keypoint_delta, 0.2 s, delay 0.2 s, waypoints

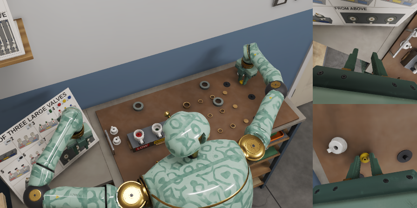R 468 1314 1233, 0 100 0, 57 1 -82, 24. L -305 1201 737, -1 100 0, 81 0 59, 35. Base. Camera 1348, 0 78 63, 100 -1 0

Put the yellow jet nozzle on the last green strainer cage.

R495482497515500479488499519 L499500500502500500502500500
